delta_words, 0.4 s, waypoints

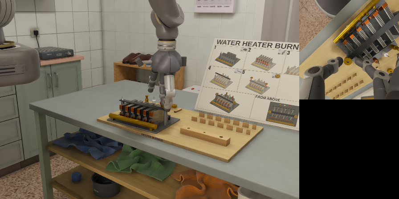R 55 291 956, 0 100 0, -16 0 99, 32, tips 0 -29 176, 30 125 157, 0 27 179, -30 122 159. Base. Camera 389, 0 28 96, 100 -1 0

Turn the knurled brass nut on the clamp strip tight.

R near 1 ccw 33 close 14t500506500i500501500m500491500r500502498 B500500500
